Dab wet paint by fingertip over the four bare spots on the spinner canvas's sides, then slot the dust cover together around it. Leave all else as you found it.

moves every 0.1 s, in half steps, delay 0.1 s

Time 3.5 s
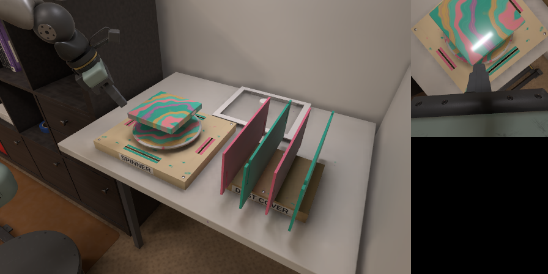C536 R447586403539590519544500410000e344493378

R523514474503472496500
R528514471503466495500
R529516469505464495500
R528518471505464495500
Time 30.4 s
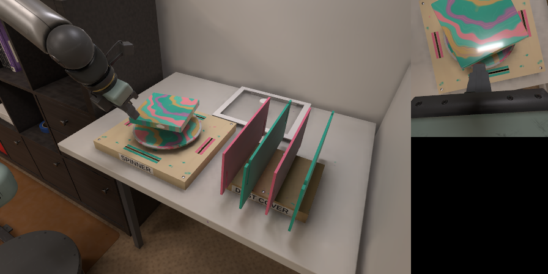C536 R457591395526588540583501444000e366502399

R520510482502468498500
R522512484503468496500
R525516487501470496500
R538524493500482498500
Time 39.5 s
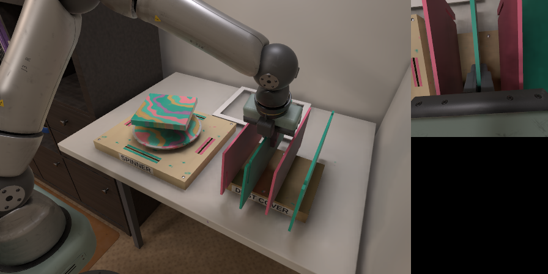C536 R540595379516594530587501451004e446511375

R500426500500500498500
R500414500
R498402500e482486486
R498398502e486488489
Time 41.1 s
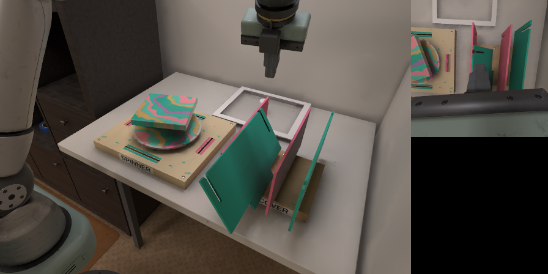C536 R535556385513594532593500463000e437504367

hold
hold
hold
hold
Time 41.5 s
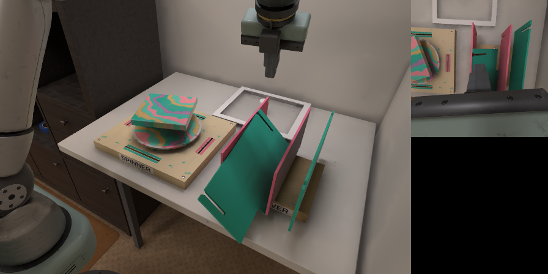C536 R535556385513594532593500463000e437504367

R490508488495502495510
R480516476488506489508
R468522465482510486500
R464528456477514483500
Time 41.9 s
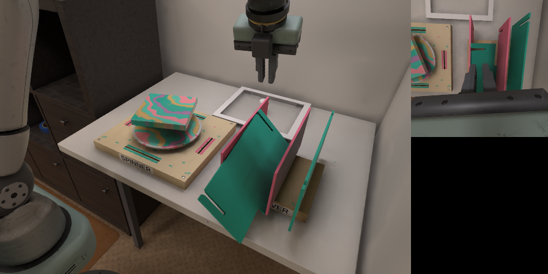C536 R531559380520595524591491460006e429500365

R461528451475514481505e424472462
R461526451475514481509e432474443
R467522461479512484500e451478431
R475518471484508487500e467488451
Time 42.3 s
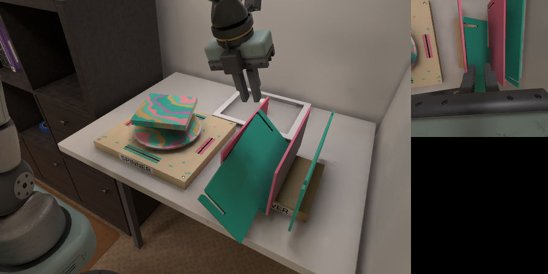C536 R523565370535594505584471454015e414495352

R480518478485506491500e469498492
R475518474485508491504e456506534
R467520463480512486500
R460524455477512481505
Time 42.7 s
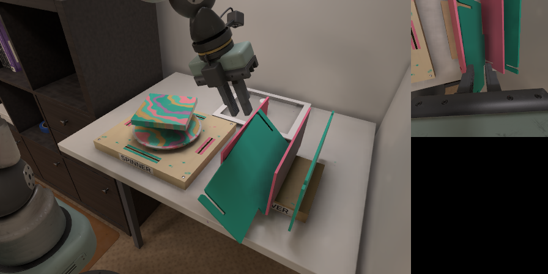C536 R517569363543590491578458453019e405496358

R459524451476514479500
R459524449476514479504
R458526453475514481500
R458532453477514483500
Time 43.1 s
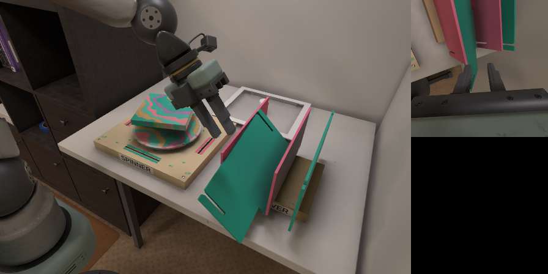C536 R508575352555579471565438455028e389503375

R462544458482510486500
R469552463489506492500
R477552473495504497500
R485542485498502500503
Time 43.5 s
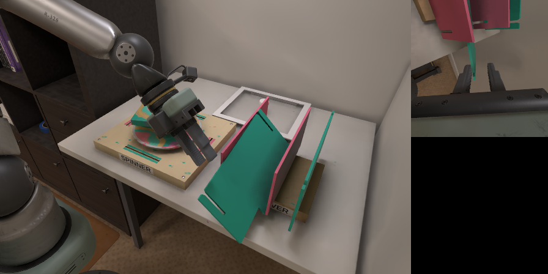C536 R501585345558571461557430458028e385510385

R493522493
hold
hold
hold
hold
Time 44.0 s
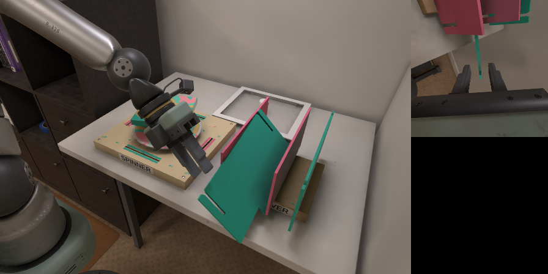C536 R500588344558571460557430458031e385510385

R513516495
R529534487
R538542483502500502500
R538542485
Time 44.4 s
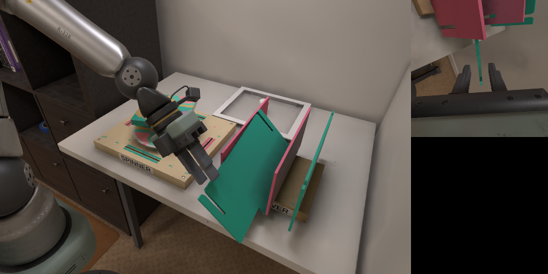C536 R505594341557572461558430457031e395509386

R531534488
R522524490
R516516493
R511512496
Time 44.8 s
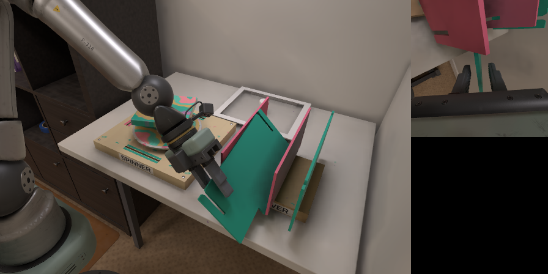C536 R511600339557572461558431457031e406508387

R506506499
hold
hold
R498500498502500500469
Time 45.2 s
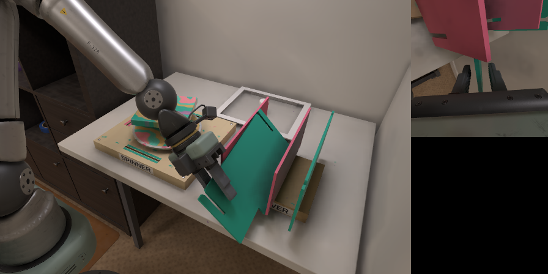C536 R512601339558572461558431457031e407508387

hold
hold
hold
hold
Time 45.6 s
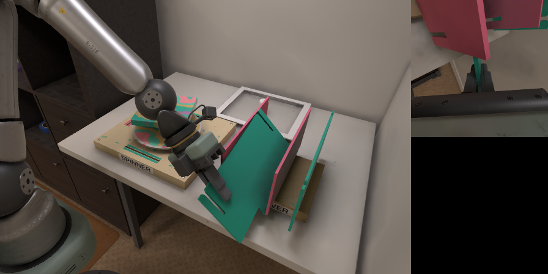C536 R512601339557572462558431457004e407508386

hold
R502490500503498507500
R502480498505498515500
R505476497508500520500
R504476499509500524500
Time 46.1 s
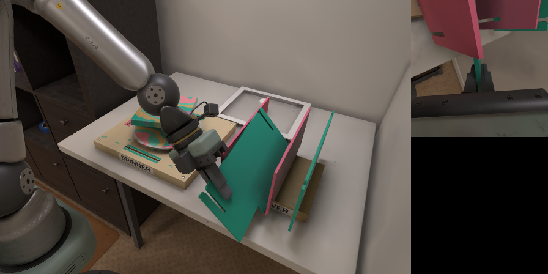C536 R512598338552578464564437456004e408503378

R506476499513498529500
R508476500514498531500
R510478502514498533500
R511482506512498533500
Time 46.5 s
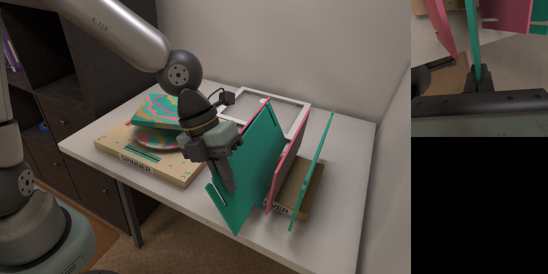C536 R513593338533590472576457452004e416498364

R515484509512498531500
R516486513514498531500
R524488525514498533500
R533490539514498531500
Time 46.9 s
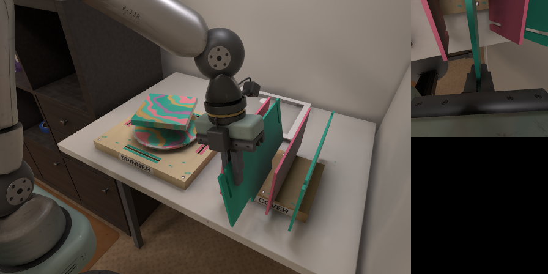C536 R517589341509598481585482450004e430501364

R534496544511498525500
R529500540507498516500
R524504542503500507500e535526529
R523504539
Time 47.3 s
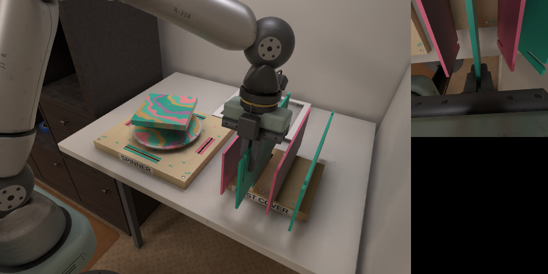C536 R524589350493599488587500451004e442508371

R513502525
hold
R500500500502500500500
hold
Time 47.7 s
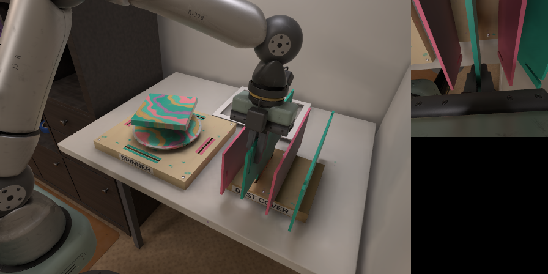C536 R526589354493599488587500451004e443509373

hold
hold
hold
R500504500
R502510500
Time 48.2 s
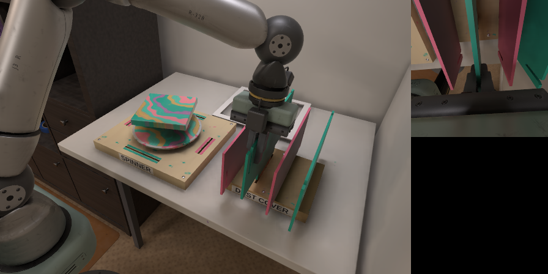C536 R526589354493599488587500451004e443509373

R502512500
R500512500
R500512498
R500512498
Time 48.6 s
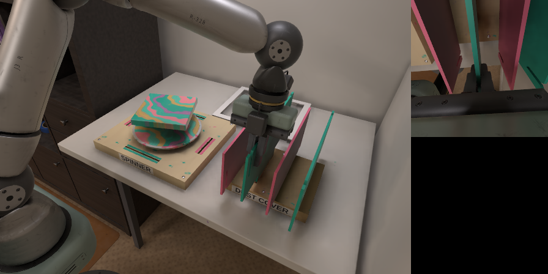C536 R526592355493599488587501451004e444510373

R500508500
hold
hold
hold
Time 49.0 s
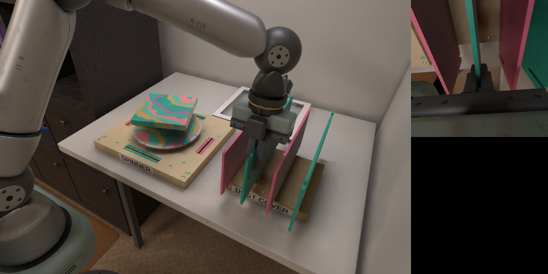C536 R526594355493599488587501451004e444510374

R500506500
R500514500
R500518500
R500516500
R500510500
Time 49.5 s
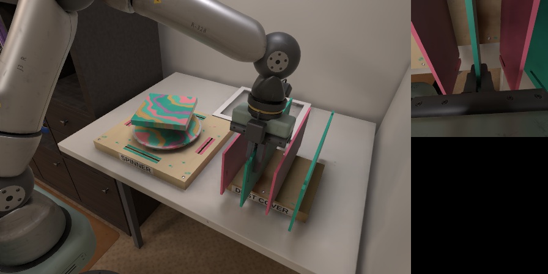C536 R526597354493599488587501451004e445511374

R500504500500500500526
hold
hold
hold
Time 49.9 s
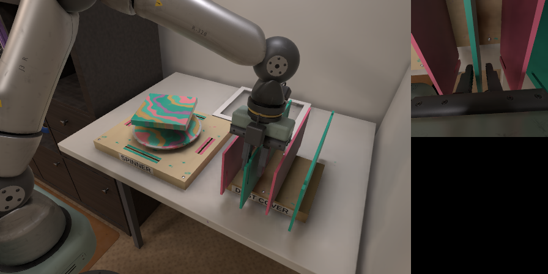C536 R526598354493599488587501451030e446511374

R502496502500500498500
R509478516507500495500
R518456532516500491500
R529446551523500486500
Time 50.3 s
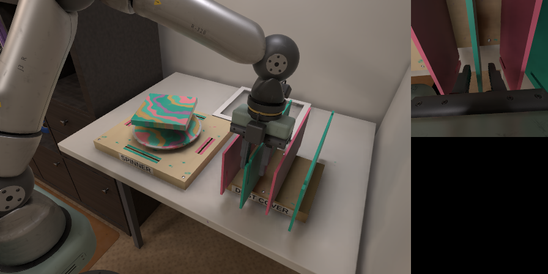C536 R527594357495600492587500451030e444509372

R536444564527500485500e491488484
R541448571530500484500e496494489
R541452571528500483500
R533462558523500486500
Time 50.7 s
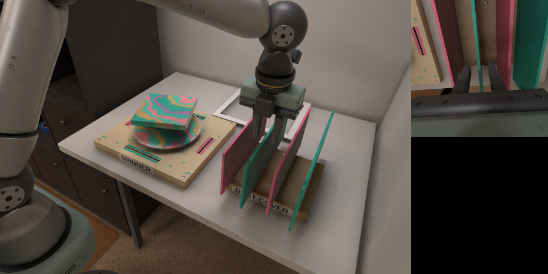C536 R535582371507599512587500451030e443507369

R522474541518500491500
R512486521509500496500
hold
hold
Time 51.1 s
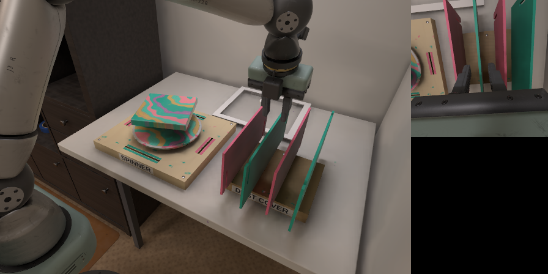C536 R540577379512597522587500451030e443507368

hold
hold
R500524500
R500548502
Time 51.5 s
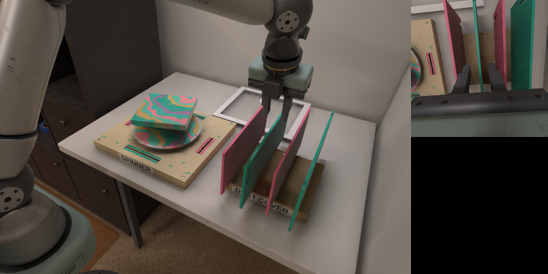C536 R540579378512597522587500451030e443507368

R500564502
R500564500
R500556498
R500544500
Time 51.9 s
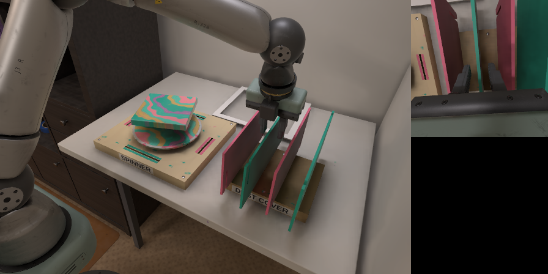C536 R540593379512597522587500451030e446509370

R500530500
R500518500
R498508500e501502506
R500504500e499502506
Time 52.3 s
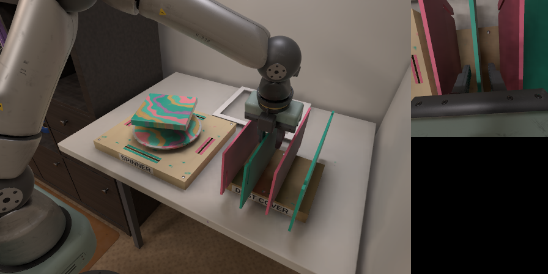C536 R540597379512597522587500451030e447510371

Re500500502
R500500498500500500469
hold
R500500500
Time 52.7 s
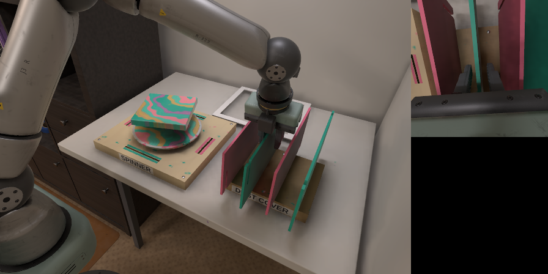C536 R540597378512597522587500451004e447510371

hold
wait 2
R500474500
R500448500
R500424500
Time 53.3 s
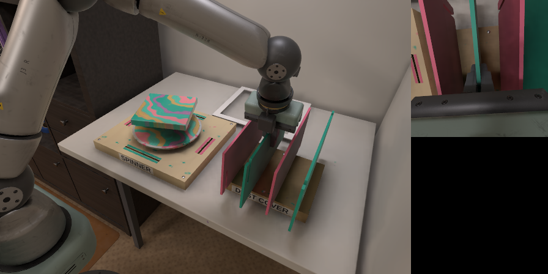C536 R540594379512597522587500451004e446509370

R500412500e480486488
R500402500e482488488
R500398502e487488485
R495400505e487488485
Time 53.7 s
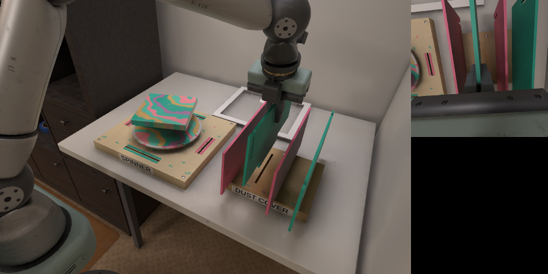C536 R540574379513597522587500451004e442506367

R489406512502498500500e486490489
R481434525502484500500
R473466535500470500500
R465488542500466500500
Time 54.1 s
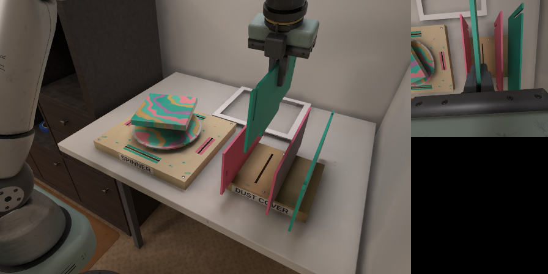C536 R536557382511597524591500458004e439504365

R460498547500466500500
R457502551500464500500
R455500550500464500500
R457500551500466500500
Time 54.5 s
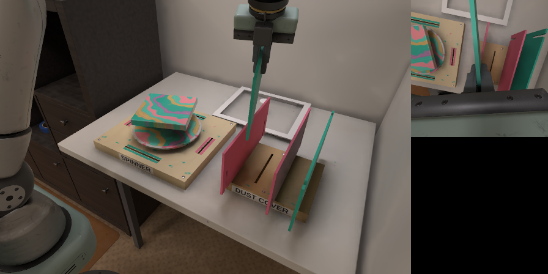C536 R527556393504597525599500484004e435502364

R457500551502464500500
R458502549500464500500
R456502548500466500500
R455500552500466500500
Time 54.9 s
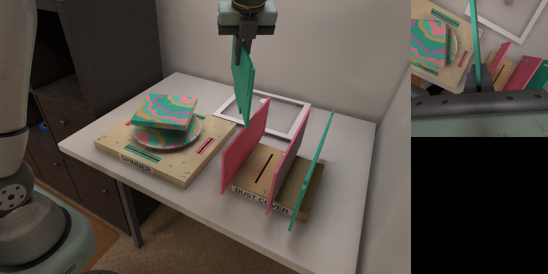C536 R518557404497597526599500511004e432501364

R458498549500464500500
R458500549500464500500e493504515
R458502549500464502500e493504517
R457502551500464500500e493504515
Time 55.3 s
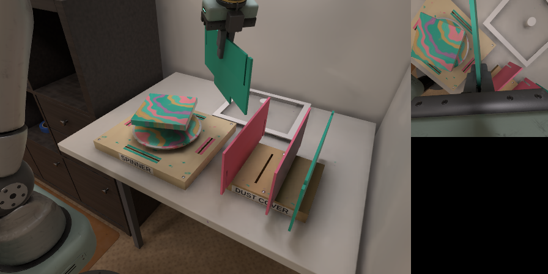C536 R508557415490597524593500537004e430501367

R458500549502466500500
R456500548502466500500
R458500547500466500500
R458502549500464500500
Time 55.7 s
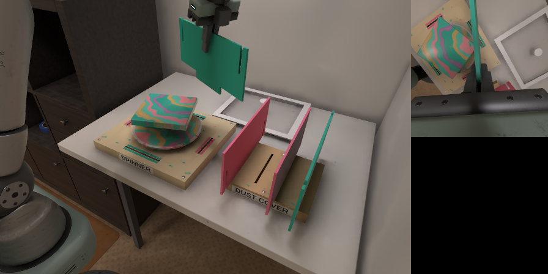C536 R499557426484597521579500561004e429502369

R458502549500464500500
R460502547500466500500
R461508543500466500500
R468526536500472500500
